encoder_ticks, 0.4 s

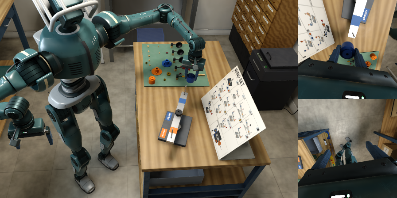R joints 136 102 -113 135 -80 112 -105, 258 -386 300, 0 -1 -100, -62 -78 1, 110. L joints 99 70 -99 96 92 -88 -41, 456 404 236, 2 0 -100, -92 -40 -2, 41. Torso joints 496. Base. Camera 931 -548 1182, -42 53 -74, 76 65 4
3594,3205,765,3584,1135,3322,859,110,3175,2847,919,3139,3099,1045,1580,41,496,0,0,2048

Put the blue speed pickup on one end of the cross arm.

3595,3205,766,3585,1136,3323,860,110,3202,2768,914,3158,3128,1032,1675,32,496,0,0,2048
